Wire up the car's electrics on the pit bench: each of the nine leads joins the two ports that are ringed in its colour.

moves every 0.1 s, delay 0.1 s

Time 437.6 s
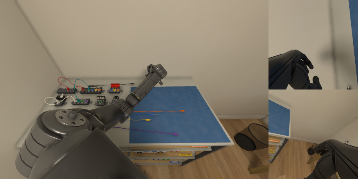C546 R622577204500600500572500570081t513490603i518589604m503590605r489590602l476588586e572563128 L540614400449571548438508422012t515477590i514443592m505463563r492466555l482467550e491606318 E546546

hold
hold
hold
hold
hold
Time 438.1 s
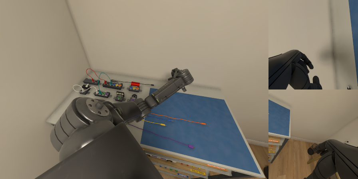C546 R617577188500600500580500560081t513490603i518589604m503590605r489590602l476588586e558563119 L562614393455571554429508430012t515477590i514443592m505463563r492466555l482467550e502606318 E554546

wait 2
L498501503499500498500
L497505507498501493500e490498510
L496510514496502486500e478496519
L493514519493502479500e466494528
L488518523488501473500e456490533
L481520523482499468500e446484537
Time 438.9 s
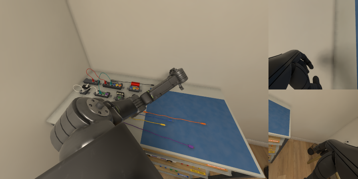C546 R617577188500600500580500560081t513490603i518589604m503590605r489590602l476588586e558563119 L561619398472582550430518431012t515477590i514443592m505463563r492466555l482467550e492604326 E554546

L473520521477496465500e438477537
L464518518472491463500e433471535
L457513516469487464500e432466531
L452507514467483466500e435462525
L451499512468480469500e442461519
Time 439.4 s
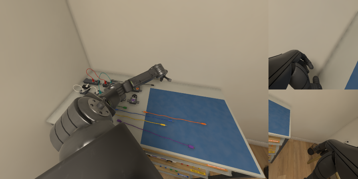C546 R617577188500600500580500560081t513490603i518589604m503590605r489590602l476588586e558563119 L547627405519598510454518413012t515477590i514443592m505463563r492466555l482467550e466593340 E554546

L454494511471479473500e450462513
L460492509476481478500e460468508
L471492507483485485500e474477505
L482494504490491491500e485486502
L492497502
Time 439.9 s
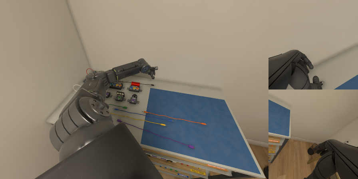C546 R617577188500600500580500560081t513490603i518589604m503590605r489590602l476588586e559563119 L535624408543590491478501403012t515477590i514443592m505463563r492466555l482467550e450581344 E554546

hold
hold
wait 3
L500499498
hold
hold
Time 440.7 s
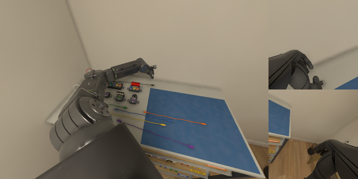C546 R617577188500600500580500560081t513490603i518589604m503590605r489590602l476588586e558563119 L535624408544589490478500402012t515477590i514443592m505463563r492466555l482467550e450580344 E554546

L499499499
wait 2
L500511499t499506500i499494500
L500524499
L501538498
L502543499
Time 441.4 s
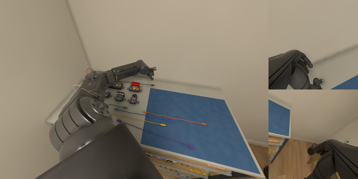C546 R617577188500600500580500560081t513490603i518589604m503590605r489590602l476588586e558563119 L535631408544589490478500402020t514483590i514438592m505463563r492466555l482467550e451583343 E554546

L502542499500500500500t500501500
L501536499
L500524498
hold
hold
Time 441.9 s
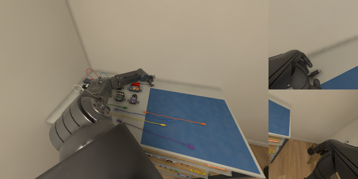C546 R617577188500600500580500560081t513490603i518589604m503590605r489590602l476588586e558563119 L535645407544589490478500402021t514483590i513437592m505463563r492466555l482467550e455589341 E554546

hold
hold
L501507508500498500500t501495500i501505500
L501515515500496500500
L502522518500495500500i501505500
L502523515500496500500t500498500
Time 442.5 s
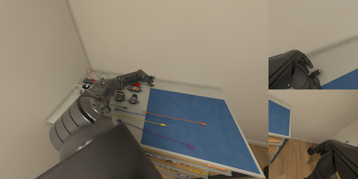C546 R617577188500600500580500560081t513490603i518589604m503590605r489590602l476588586e558563119 L536649411545589491481499402014t514479591i514442592m505463563r492466555l482467550e460591340 E554546

L501521510
L500516505t499501500i500503499
L498510501501499500500t500495498i501508497m500500498r500500498l501500498
Lt500500499i500502499m500500499r500501500l501500500
Lt500499500i499497500r500500501
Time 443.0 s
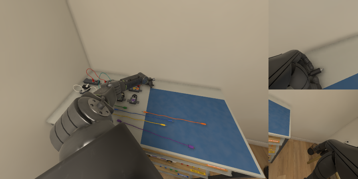C546 R617577188500600500580500560081t513490603i518589604m503590605r489590602l476588586e558563119 L536655414545589492484500401009t514476589i515448590m505463561r492467555l482467549e466594340 E554546

Lt500502501i499495501m500500501r500500501l500500501
hold
Lt500502502i500499501
L500501500t500497501i500504501
Lt500496501
L500501499i501505500
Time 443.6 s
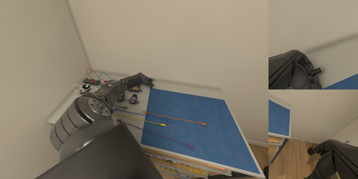C546 R617577189500600500580500560081t513490603i518589604m503590605r489590602l476588586e558563119 L536655414545589493484500401008t515475590i515447592m505463562r492466555l482467550e467594340 E554546

Li501505500
Lt499498500i500505500
L499500500i500505500
Lt499502500i500501500
L499501500t500499498i501502498m500500499r500500499l500500499
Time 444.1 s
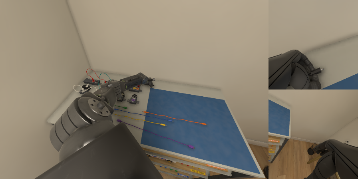C546 R617577189500600500580500560081t513490603i518589604m503590605r489590602l476588586e558563119 L536655414545589493484500401003t515473591i515452592m505463562r492466555l482467550e466594340 E554546

Lt500497498i501503498m500500497r500500497l500500498
Ll501500498
Lt500496499i500504499m500500497l501500498
Lt500496499m500500497r500500498l501500498
Lr500500498l500500498
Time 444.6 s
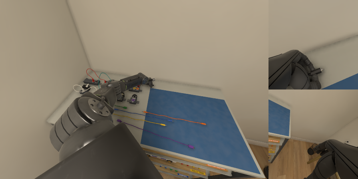C546 R617577188500600500580500560081t513490603i518589604m503590605r489590602l476588586e558563119 L536655414545589493484500401003t515473590i516453591m506463558r492466552l483467547e466594340 E554546

Lt500495499i501504499m500500497r500500498l500500498
Lr500500498l500500498
Lm500500498r500500498
L499498500t500494498i500505498m500499498r500499498l500499499
L498486500t501490496i502509495
L496471500t501489495i502510494l500499499
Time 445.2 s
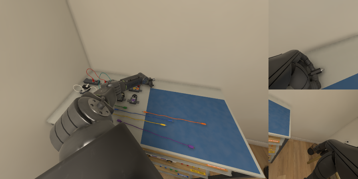C546 R617577188500600500580500560081t513490603i518589604m503590605r489590602l476588586e558563119 L536654414545589493484500401002t515472590i517453592m506462554r492466549l482466545e466593340 E554546

L489457501502502499500t501493497i500507496m500500499r500499499l500499499
L481450501503504499500i497505497
L472446502505506499500t502492496i498507496l500499499
L466443502506507499500t502491495r499499499
L463441503507508499500t502489495i502509495
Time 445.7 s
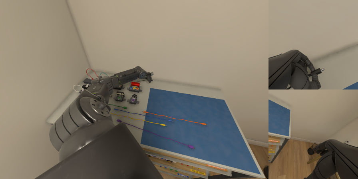C546 R617577188500600500580500560081t513490603i518589604m503590605r489590602l476588586e558563119 L529637415545589495480504402002t515472590i516453591m506462553r492465548l482465543e450584342 E554546

L462440503507508499500t501488494i502510494
L462440503507508499500t501487493i502511493
L461440503507508499500
L461440503507508498500t502486493i501513492
L461440503507508498500
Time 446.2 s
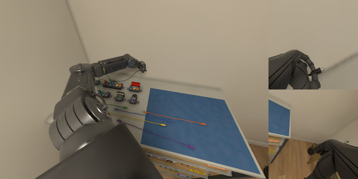C546 R618577188500600500580500560081t513490603i518589604m503590605r489590602l476588586e558563119 L512610417546589500468516407001t515471590i517453591m506462553r491464547l482465543e433564342 E554546

L461440503507508498500e477435490
L461439503507508499500
L460439503507507499500
L460440502507507499500
L462441502507507499500
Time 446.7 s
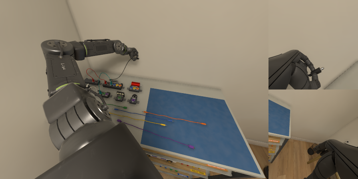C546 R618577189500600500580500560081t513490603i518589604m503590605r489590602l476588586e559563119 L496584418547588504458526413001t515471590i516453592m506462553r491464547l482465543e424540336 E554546

L466443501507508498500
L475447501507508498500
L483451500507508499500t502489494i502511493m500500499
L491456499507508499500t502487493i502513492
L496458498507508499500t502491496i502509495r500499499
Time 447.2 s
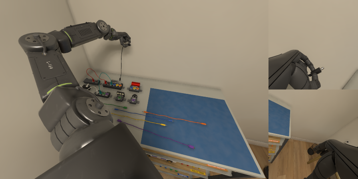C546 R618577189500600500580500560081t513490603i518589604m503590605r489590602l476588586e559563119 L486562419550587507450536421001t515471590i516453592m506462552r491464547l482465543e420538332 E554546

L500462494507508499500t501494498i501506497
L502466488506509499500i500507496
L505475476504512499500t501493497i498508496
L508483463502517499500i500507497
L510492452501520499500i500507496
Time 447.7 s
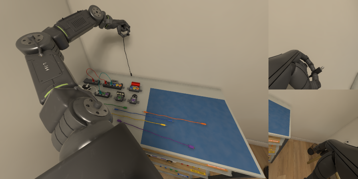C546 R618577189500600500580500560081t513490603i518589604m503590605r489590602l476588586e559563119 L487550412552585506439542433001t516472591i516453592m506462552r491464547l482465543e418537330 E554546

L511496445500521500500t501491495i501508495
L512499442500522500500t502490494i502509494
L513499441499522500500t501488494i502510494e487507488
L513500441499522500500t502487493i503512492e489511491
L514500441499522500500t501486492i502513491
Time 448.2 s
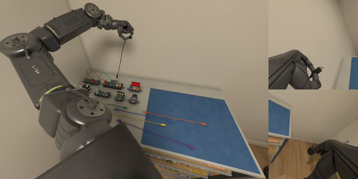C546 R618577189500600500580500560081t513490603i518589604m503590605r489590602l476588586e559563119 L492548389551585490421542455001t516471591i517454592m506462552r491464547l482465543e412538324 E554546

L513500442499522500500i502513491
L513500441499522500500
L513500441499522500500e495510496
L514500441499522500500e496512498
L514500441499522500500e498510500
